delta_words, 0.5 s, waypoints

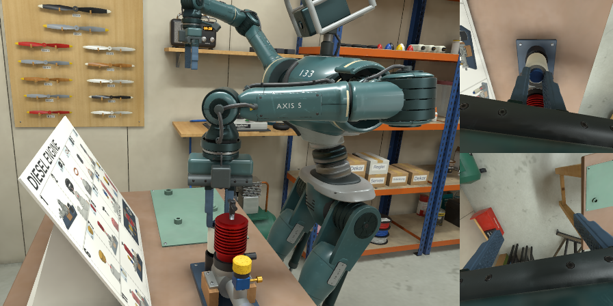R -134 35 1284, 0 100 0, 29 0 -96, 110. L -7 289 605, 1 100 0, 100 -1 6, 21. Base. Camera 403, 1 26 97, 100 -5 0

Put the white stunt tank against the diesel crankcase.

R tipaway 0 L right 1 down 11 tipleft 1 close 6 B500500500
